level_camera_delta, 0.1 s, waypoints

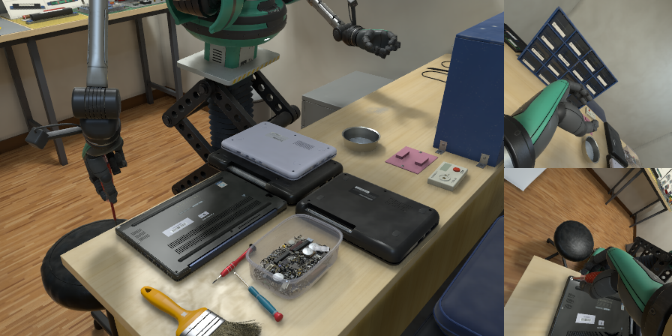R -286 488 729, 19 98 -11, -54 19 82, 10, tips 16 33 124, 24 59 125, 6 56 125, -10 43 56, -22 42 51. L 365 377 1313, -19 2 -98, -98 3 20, 42, tips 15 -18 124, 23 -75 126, 6 -75 125, -10 -40 66, -21 -39 60. Base. Camera 584, -1 51 86, 100 2 0

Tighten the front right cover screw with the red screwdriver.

R501500499499467500491t502516495i498490496m500496498r500500500l500500500 L500500500500500500501t500500500i500500500m500500500r500500500l500500500 B500501500
